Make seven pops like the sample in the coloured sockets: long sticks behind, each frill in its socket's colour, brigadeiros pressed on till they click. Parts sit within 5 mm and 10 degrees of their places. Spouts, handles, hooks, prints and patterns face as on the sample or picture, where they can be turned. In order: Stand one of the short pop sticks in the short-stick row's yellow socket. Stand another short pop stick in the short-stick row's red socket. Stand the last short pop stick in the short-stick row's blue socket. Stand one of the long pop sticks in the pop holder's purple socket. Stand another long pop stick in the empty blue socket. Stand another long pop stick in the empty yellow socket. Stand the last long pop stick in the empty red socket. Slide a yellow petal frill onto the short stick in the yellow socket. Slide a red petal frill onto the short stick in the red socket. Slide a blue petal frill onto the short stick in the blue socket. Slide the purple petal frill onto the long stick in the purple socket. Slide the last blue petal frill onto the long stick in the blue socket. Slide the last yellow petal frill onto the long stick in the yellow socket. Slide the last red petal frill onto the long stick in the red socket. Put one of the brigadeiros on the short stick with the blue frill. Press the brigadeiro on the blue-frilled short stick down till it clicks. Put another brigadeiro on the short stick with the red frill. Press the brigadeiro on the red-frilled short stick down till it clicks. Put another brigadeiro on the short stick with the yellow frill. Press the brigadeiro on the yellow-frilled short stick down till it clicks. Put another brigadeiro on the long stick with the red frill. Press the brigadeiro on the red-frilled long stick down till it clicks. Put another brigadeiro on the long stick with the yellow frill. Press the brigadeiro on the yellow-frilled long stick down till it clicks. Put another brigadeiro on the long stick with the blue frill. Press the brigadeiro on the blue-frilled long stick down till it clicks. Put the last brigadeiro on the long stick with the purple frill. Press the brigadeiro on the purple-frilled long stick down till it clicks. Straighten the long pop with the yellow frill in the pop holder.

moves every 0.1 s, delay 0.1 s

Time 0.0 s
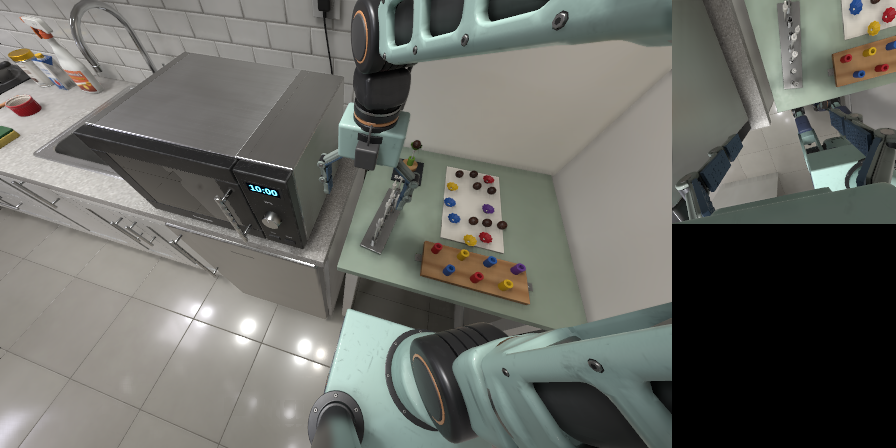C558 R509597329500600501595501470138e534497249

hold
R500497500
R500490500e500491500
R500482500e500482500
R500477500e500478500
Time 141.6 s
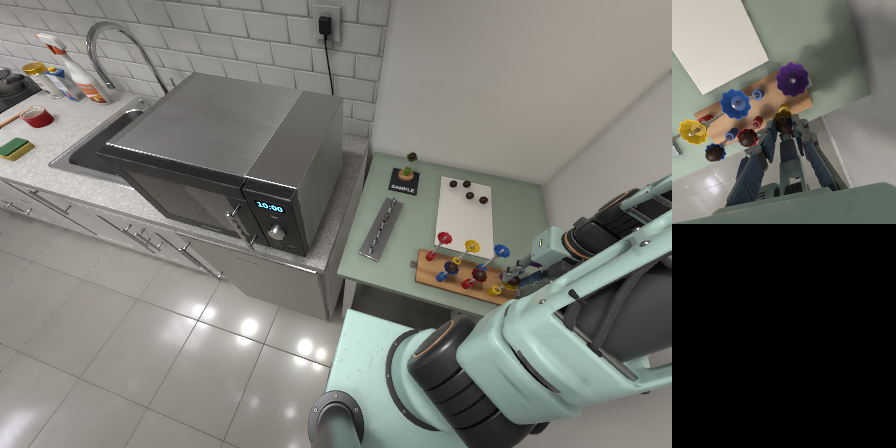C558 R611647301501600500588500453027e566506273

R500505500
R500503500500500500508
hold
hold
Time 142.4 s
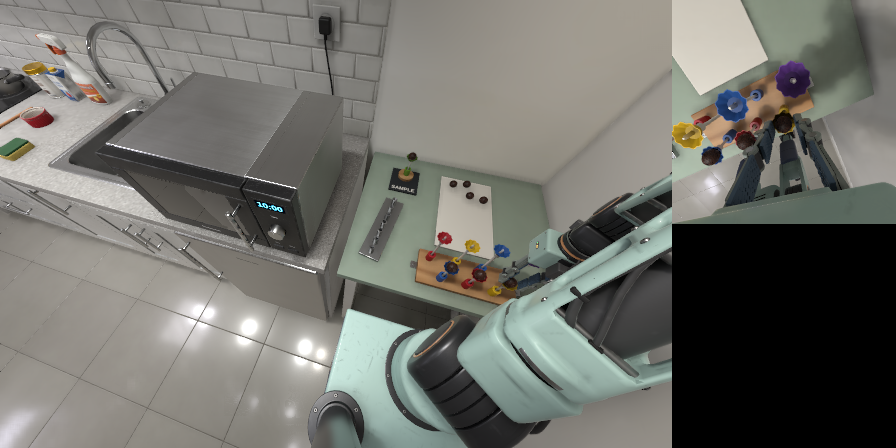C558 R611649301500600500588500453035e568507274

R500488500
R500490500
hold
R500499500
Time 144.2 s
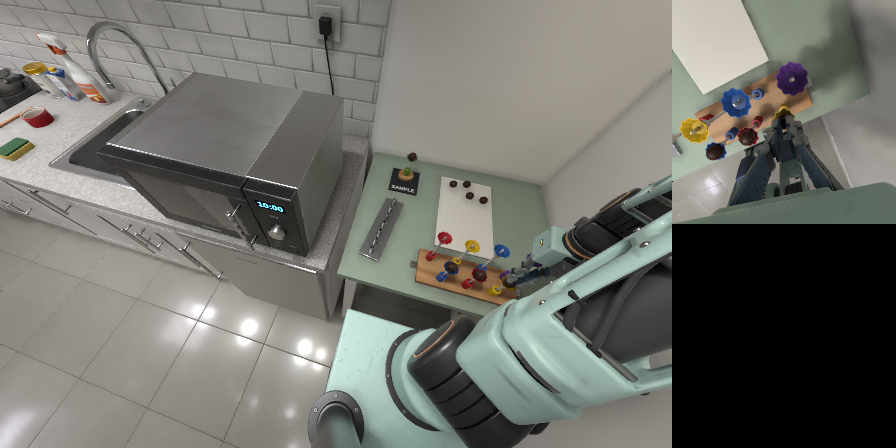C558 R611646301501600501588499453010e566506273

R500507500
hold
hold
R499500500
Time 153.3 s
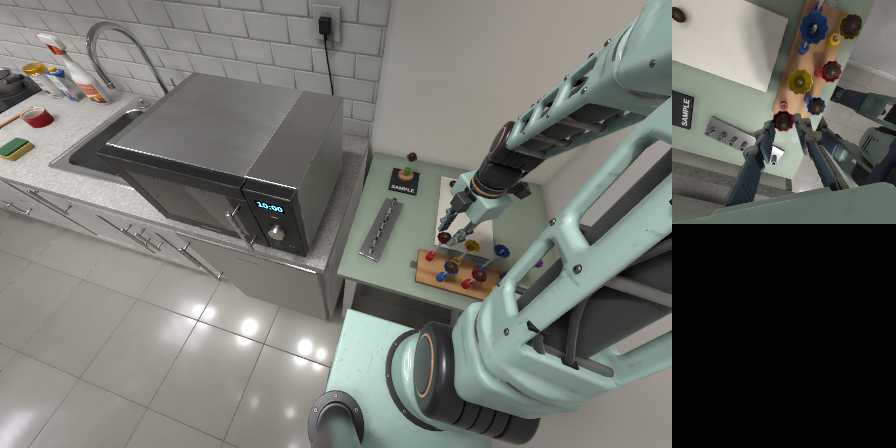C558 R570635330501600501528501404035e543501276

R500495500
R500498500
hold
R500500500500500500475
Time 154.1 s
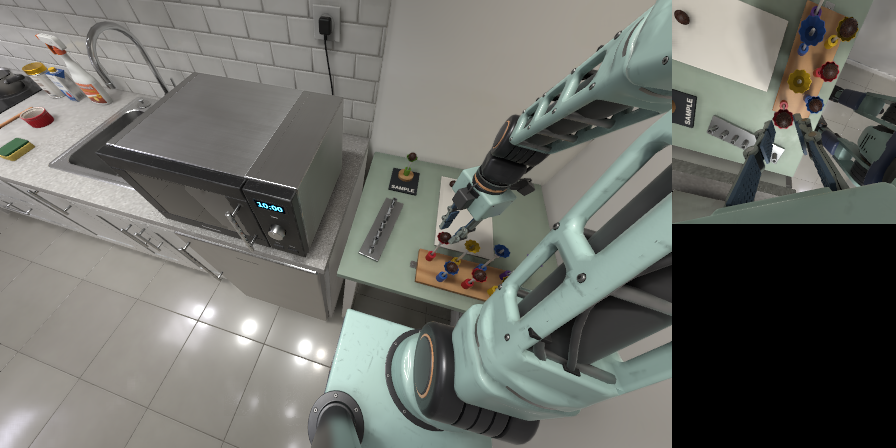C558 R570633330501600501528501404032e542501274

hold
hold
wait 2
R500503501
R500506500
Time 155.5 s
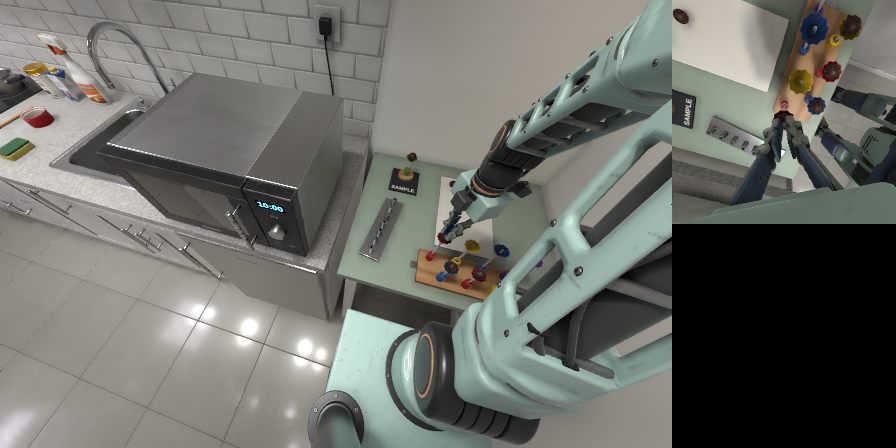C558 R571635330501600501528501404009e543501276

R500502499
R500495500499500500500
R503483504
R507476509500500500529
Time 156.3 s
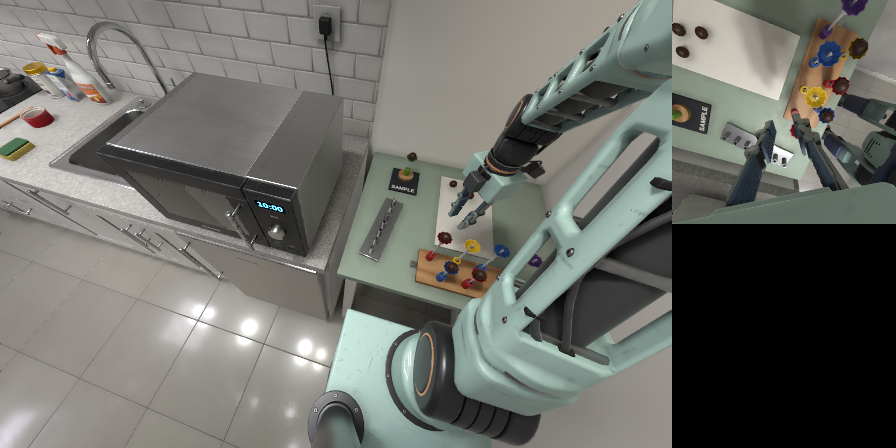C558 R579631341500600500528500404038e545503280

R530518536
R530518537
R530518537
R530518537
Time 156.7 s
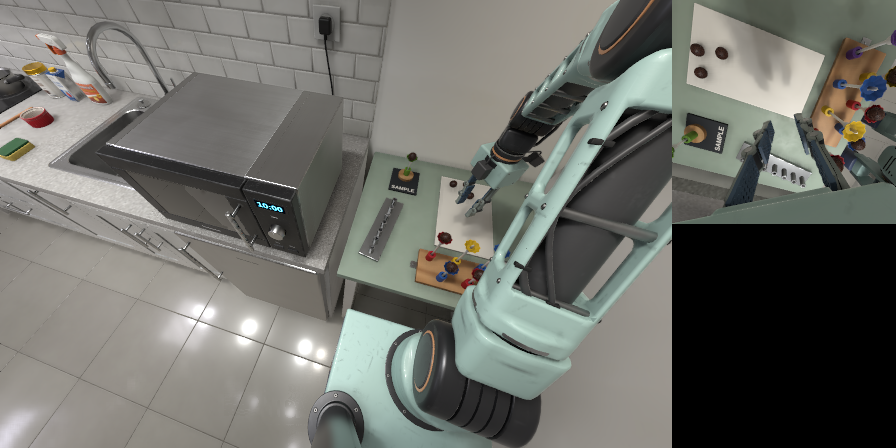C558 R592639357500600500528499404038e553513297

R530518537
R530518537
R530518536
R530519537
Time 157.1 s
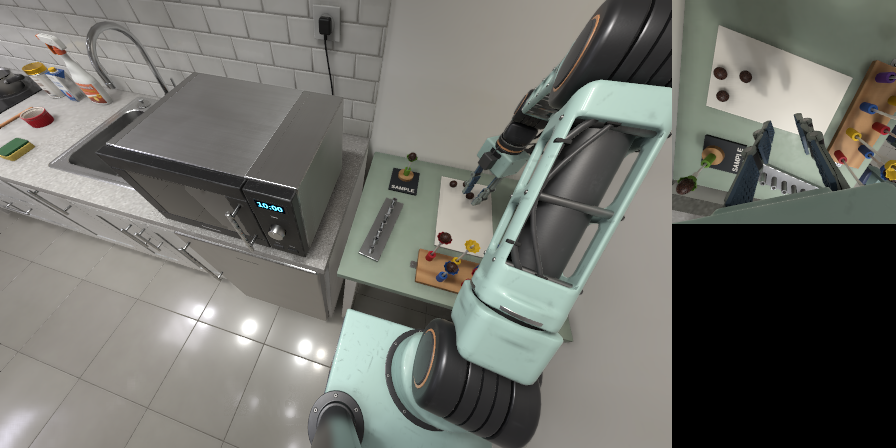C558 R607648375500600499529499404038e565531314

R530519537
R529519536
R525522530
R519524523
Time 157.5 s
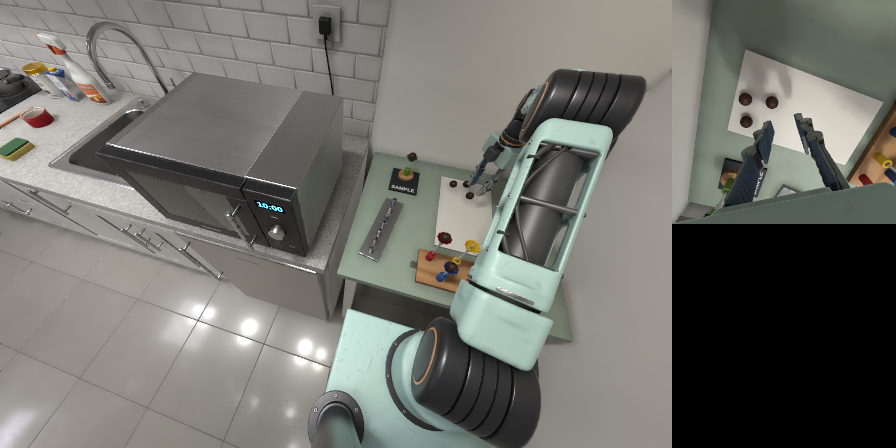C558 R619655388500600499529499404038e572547322

R511520513
R505515505
R501507502
R499502501500500500500
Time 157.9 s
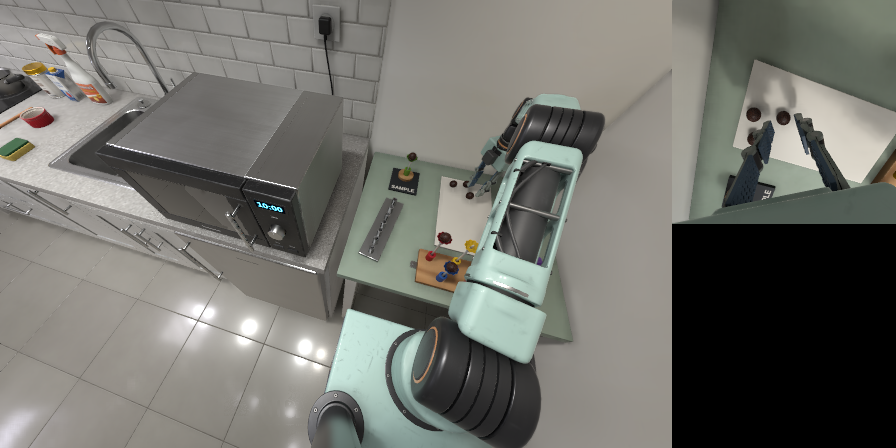C558 R623663393501600500529500404038e576561326

R499500500
hold
R500500500
R500504500
R499509500
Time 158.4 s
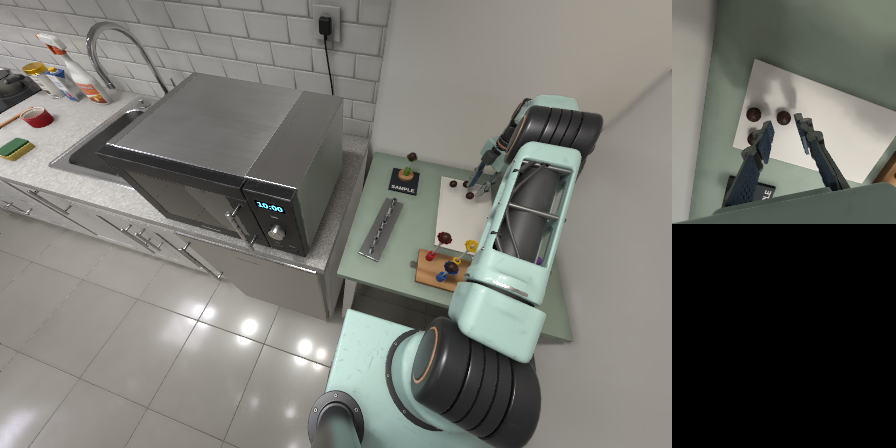C558 R623663393501600500529500404038e576561326

R499514500
R499516500501500499500
R500515500
R500511500
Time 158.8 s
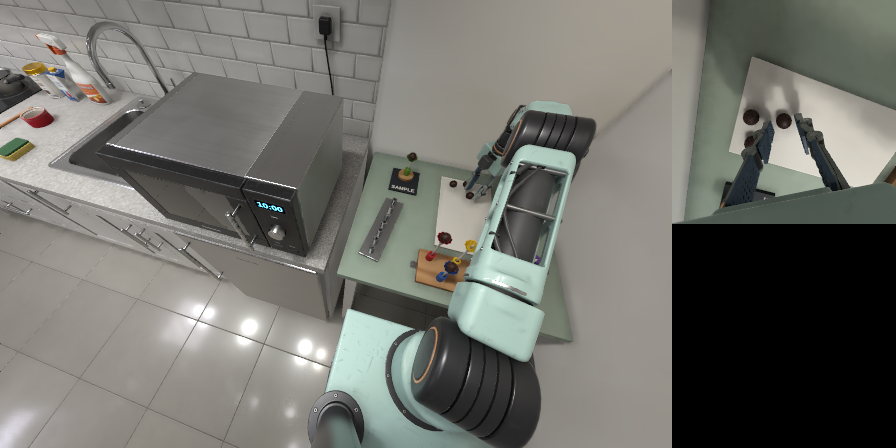C558 R622670393501600500529500404038e576564327

R501506500
R501503500
hold
hold
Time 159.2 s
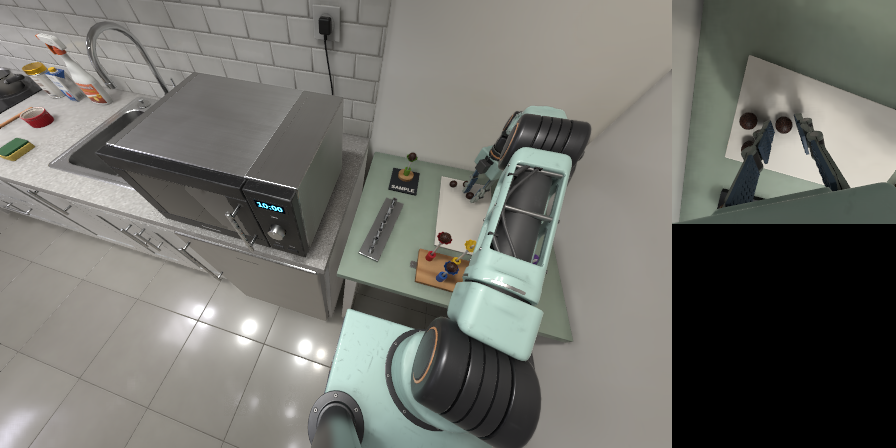C558 R623672393501600501529500404038e576565327

R499500500500500500487
hold
hold
hold
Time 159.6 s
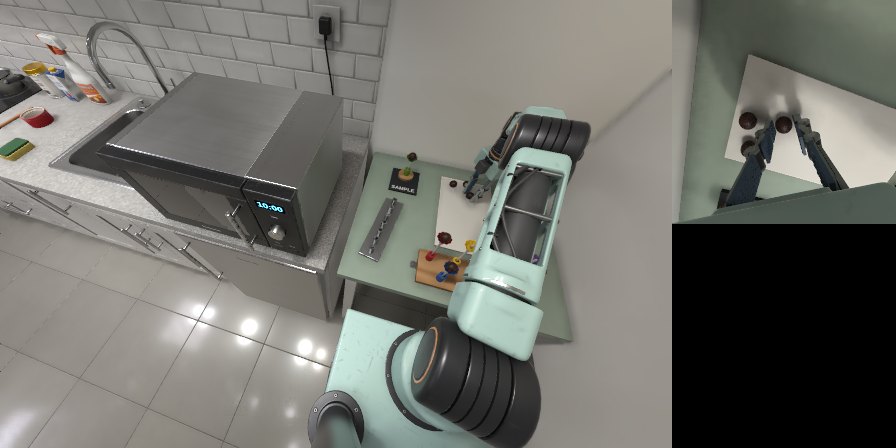C558 R622672393501600501529500404027e576565327

R501499500500500500497
hold
R500499500
R499495500
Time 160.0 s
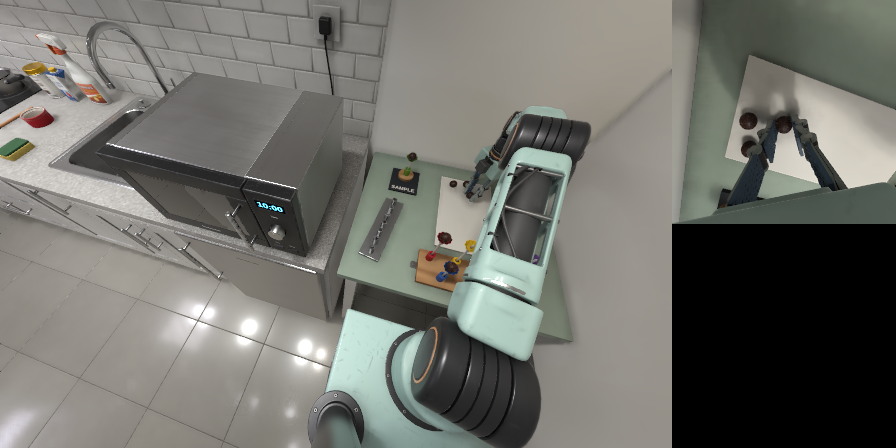C558 R623672393501600501529500404026e576565327

R499489498
R496480491
R491474481
R486471471
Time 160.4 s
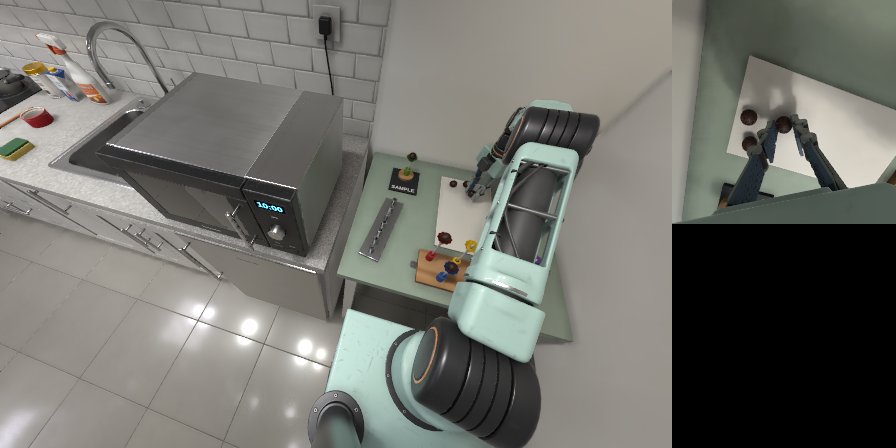C558 R622667391501600501529500404026e575560326

R483473464
R481475460
R481477459
R481478459
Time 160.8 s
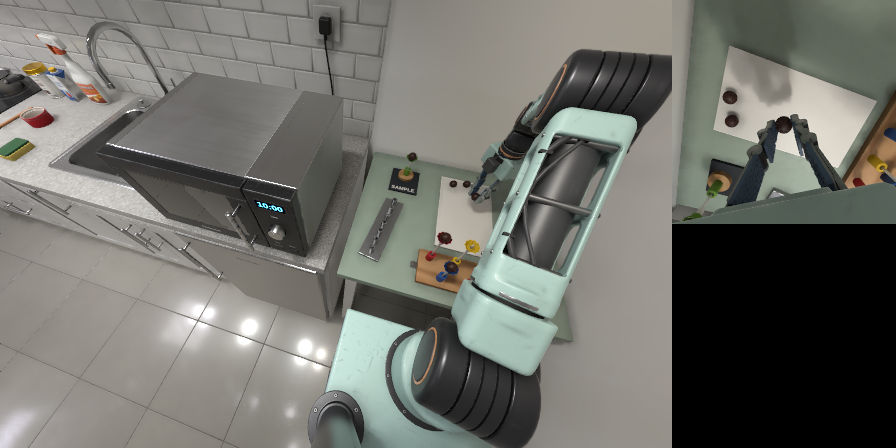C558 R614654374502600501528501404026e568533314

R481479458
R480479458
R480479458
R481480458
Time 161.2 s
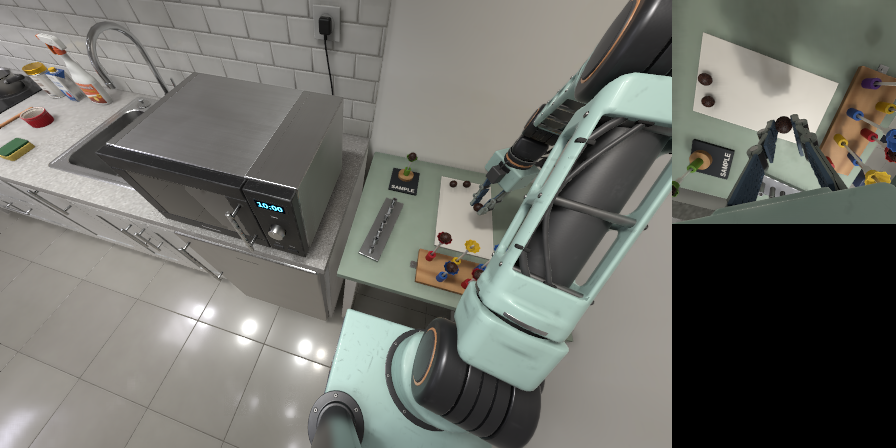C558 R605645356502600502528501404026e560517301

R481480458
R481480459
R481480460
R483482462
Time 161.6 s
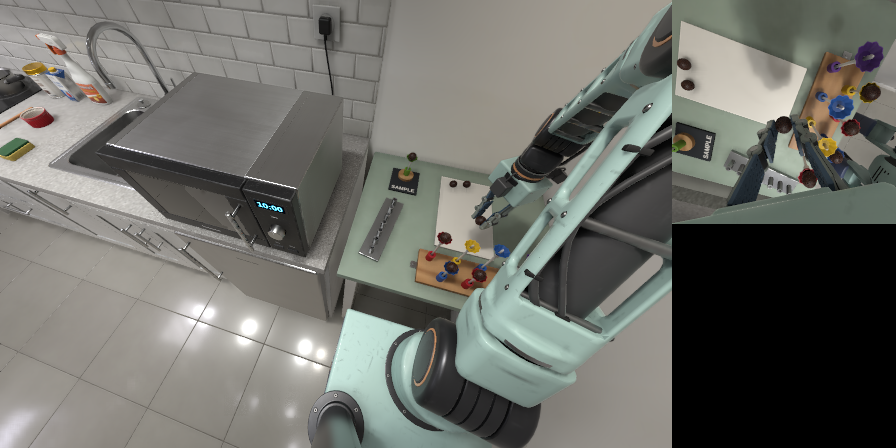C558 R596636338502600502528501404026e552506285

R485484467
R489489477
R494493487
R498497494
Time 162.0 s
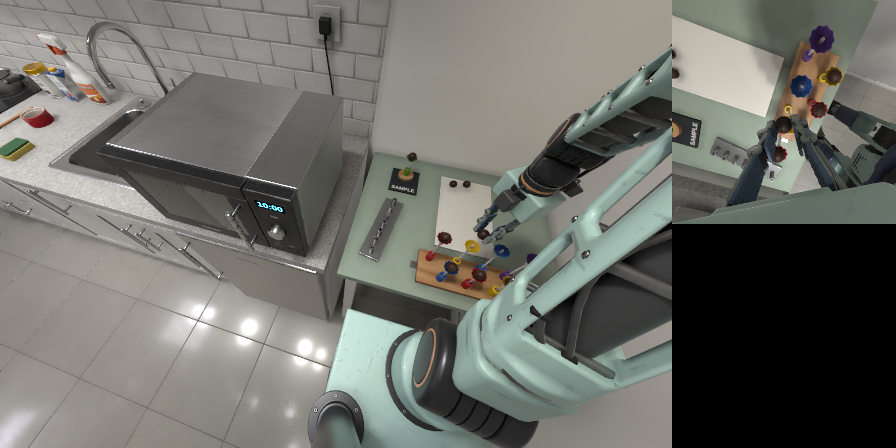C558 R591630326502600502529501404026e548502275

hold
hold
hold
R497503499
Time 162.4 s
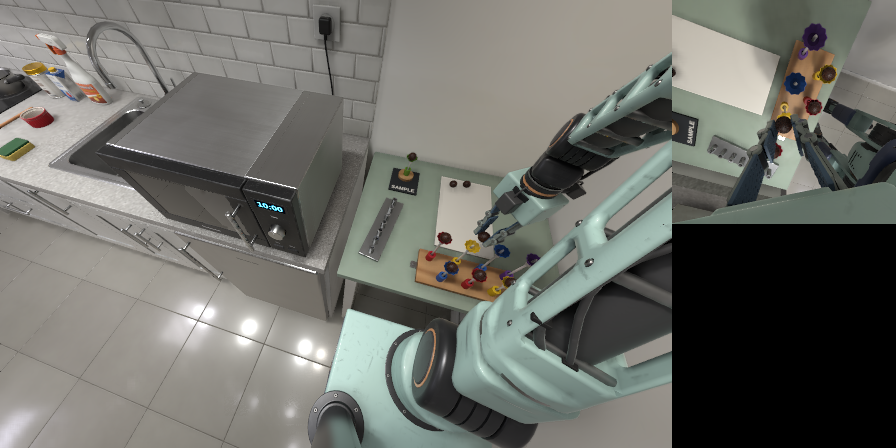C558 R590630325501600501528500404026e547501274

R494505497
R493508497
R495509497
R497511498
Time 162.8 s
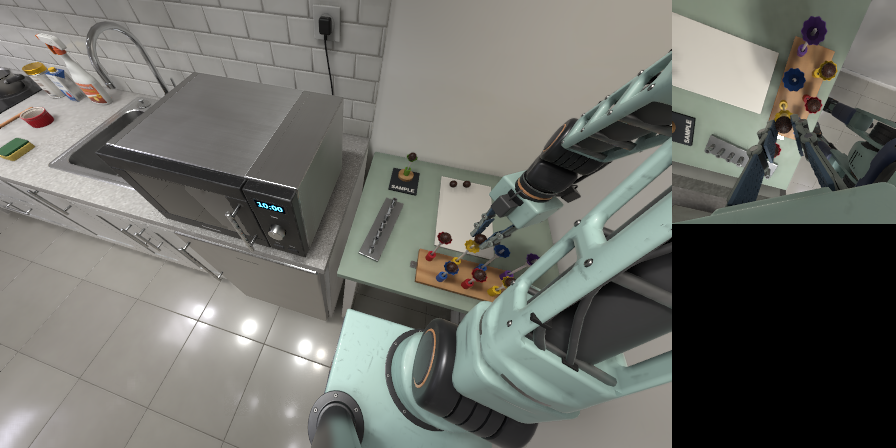C558 R588632324501600501528500404026e547501274

R499512499
R501510501
R502508502
R504505503
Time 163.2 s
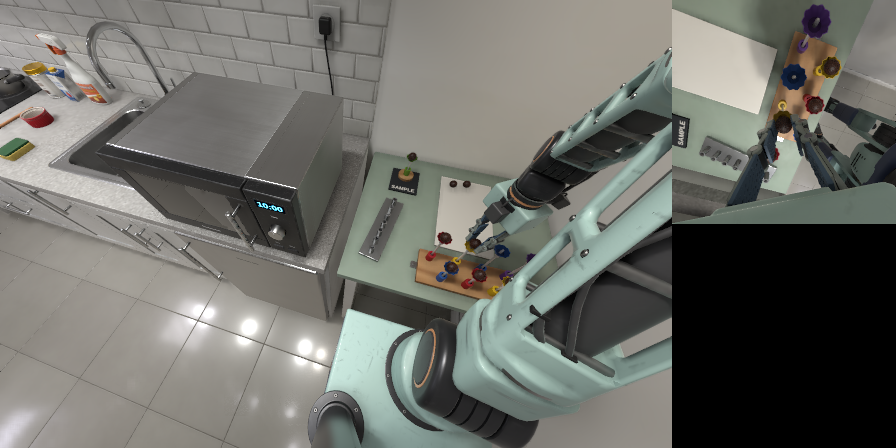C558 R587637323501600500528500404026e548502277

R504503504500500500509
hold
hold
hold
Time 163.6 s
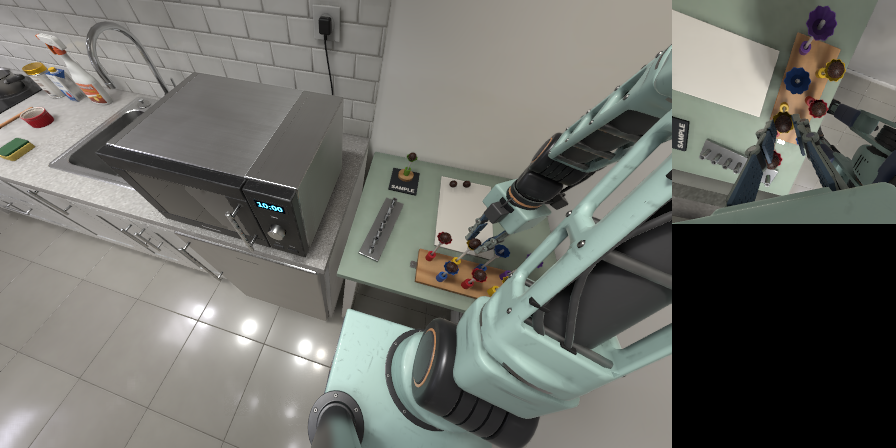C558 R589638324501600500528500404035e550503279

R500499500
R500494500
R500489500
R500488499
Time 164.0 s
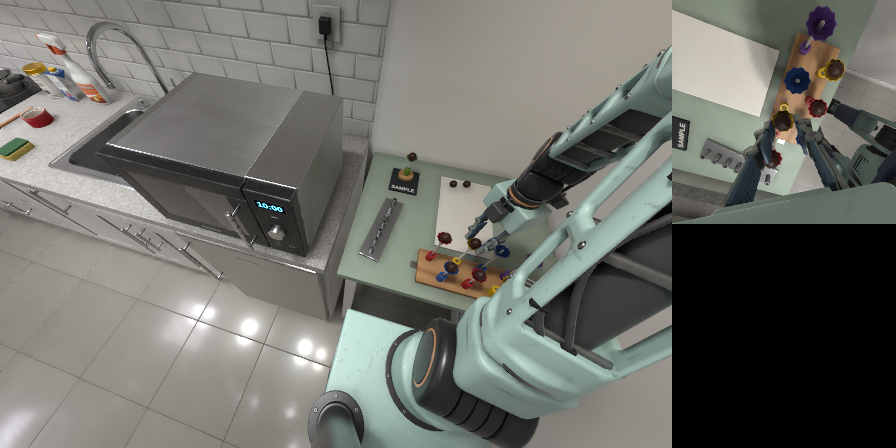C558 R589636325501600501528500404035e549503277

R500490499
hold
R500499500
hold
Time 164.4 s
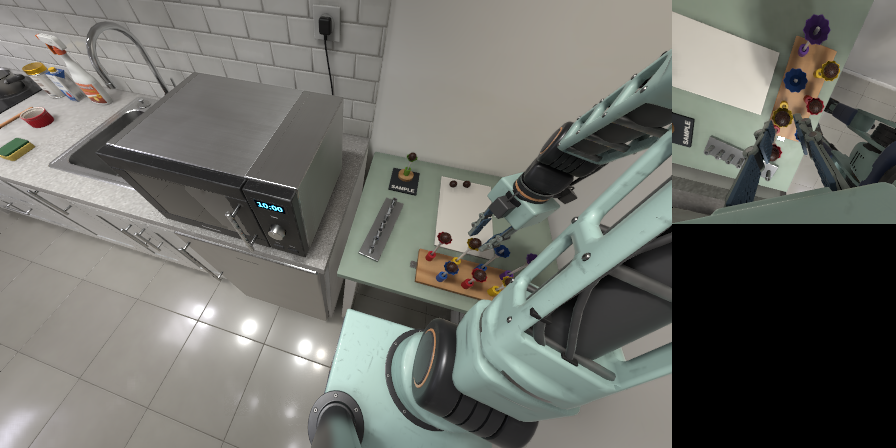C558 R589633324501600501528500404035e548502275

R500500500500500500475
hold
hold
hold
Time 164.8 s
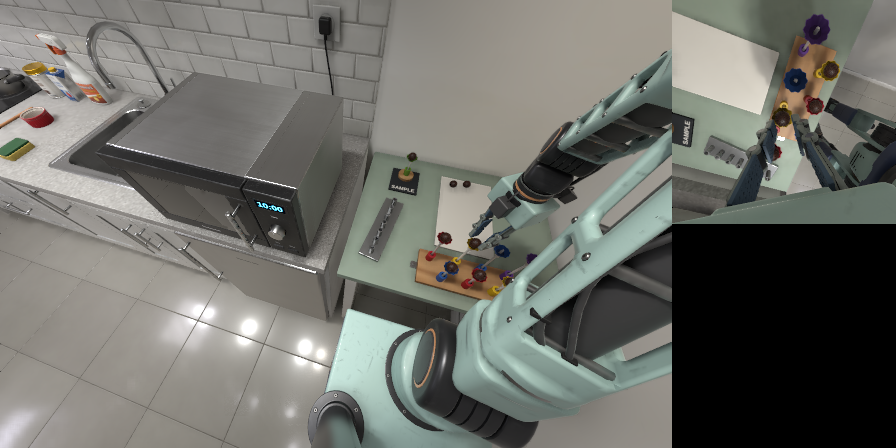C558 R589633324501600500528500404023e548502275

hold
hold
R500501500
R500504500
R500507500
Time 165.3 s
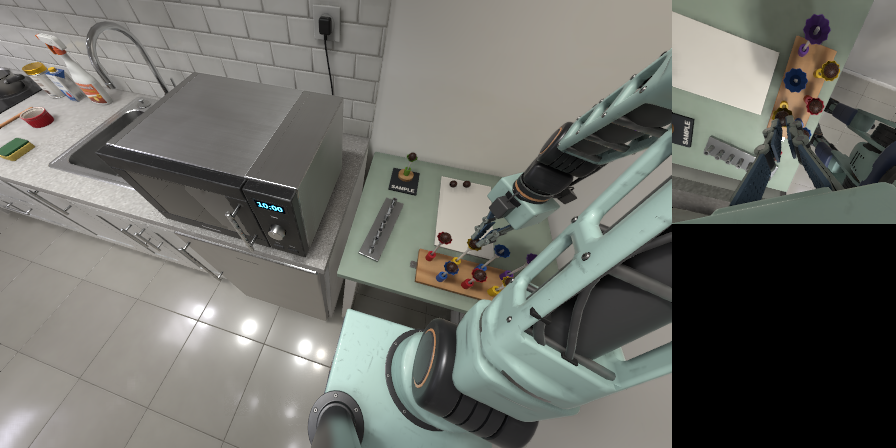C558 R589633324501600501528500404010e548502275

R500508499
R499508499
R499508499
R499508499
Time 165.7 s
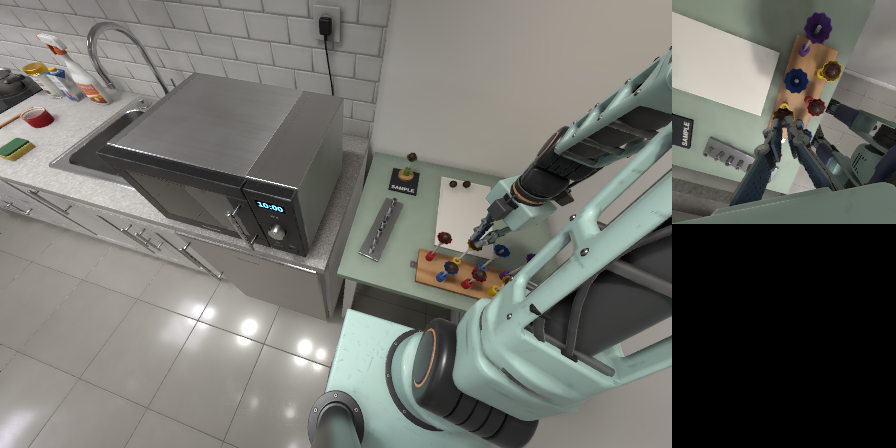C558 R589635325502600501528501404010e549502277

hold
hold
R499501499
R500495500
R502484505
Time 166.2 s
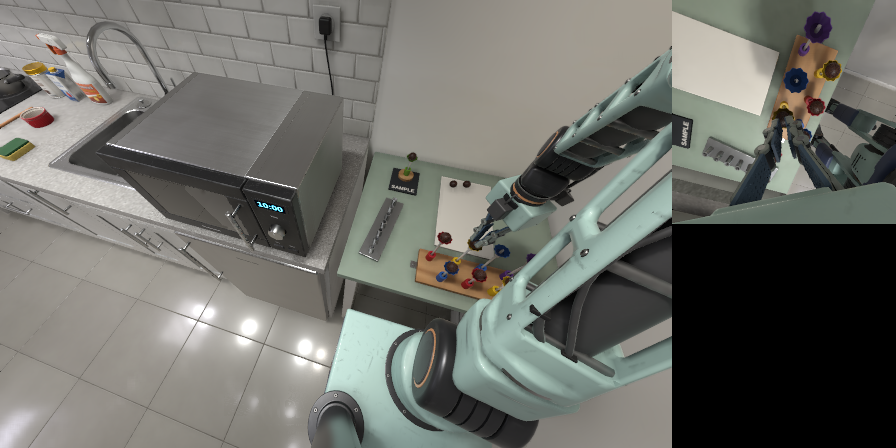C558 R588634324501600501528500404010e548502276

R503477512500500500528
R506491527
R510510541
R512521547
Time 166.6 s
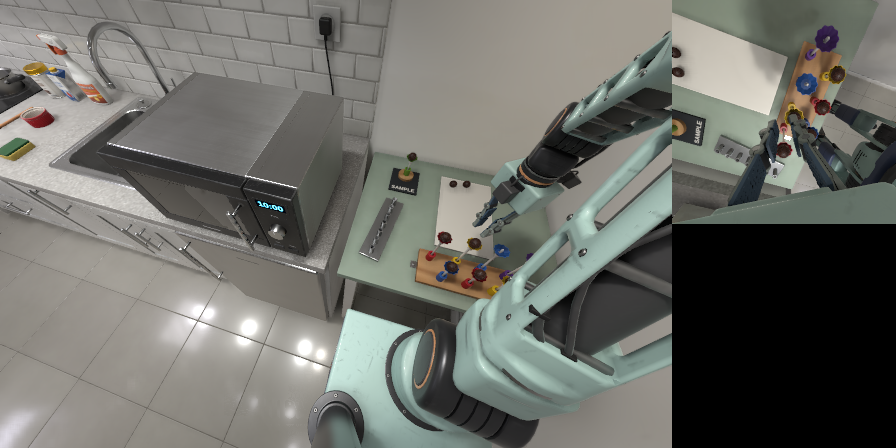C558 R592631335501600500528500404034e550504282

R512521547500500499500
R511521546501500498500
R511521546
R511521545502499498500
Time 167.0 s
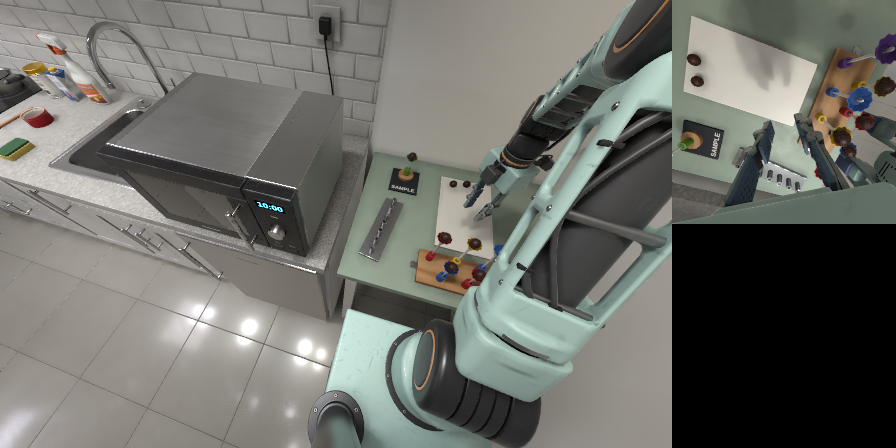C558 R596639353502600500528499404038e554512296

R511521545
R511521546501500498500
R512521546
R512521546502500498500
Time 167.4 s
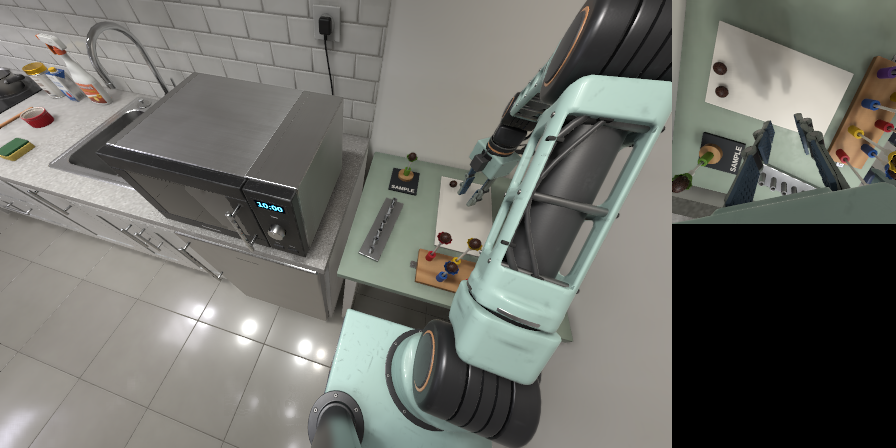C558 R601648373504600500529499404038e559525311

R512521546
R511521546
R512521545501500498500
R511519542
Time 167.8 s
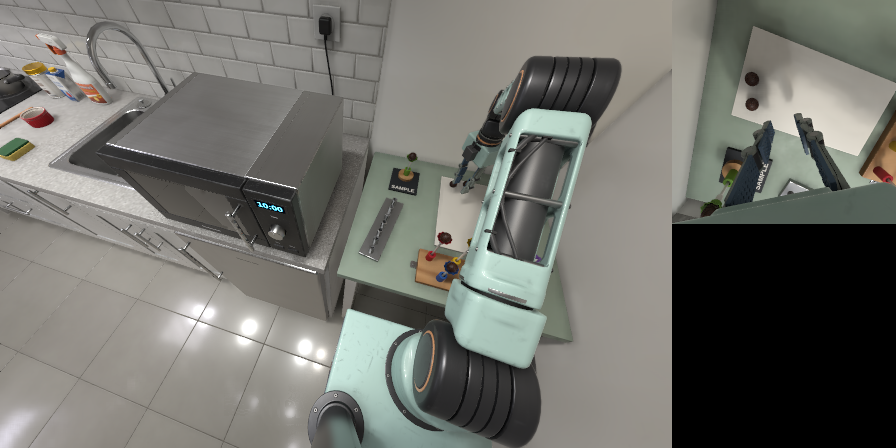C558 R606657393506600501529499404038e563544324

R509516537
R508512526
R505507516
R502503508
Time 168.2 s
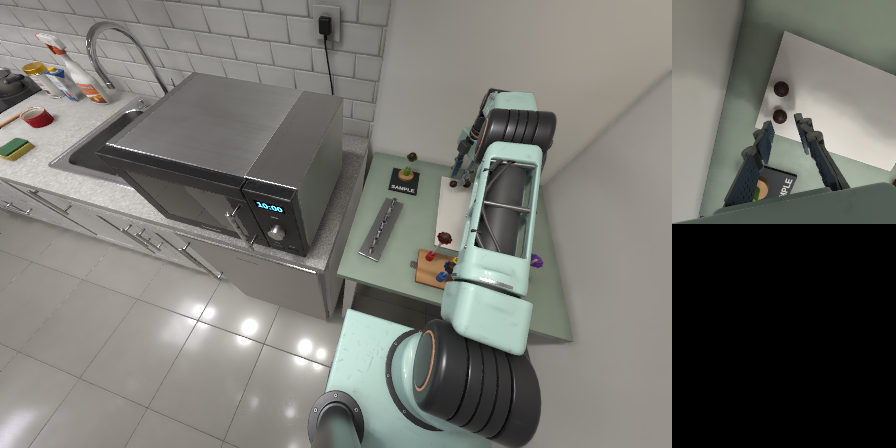C558 R610663407507600501529499404038e567567332

hold
hold
R500499500501500500500
hold
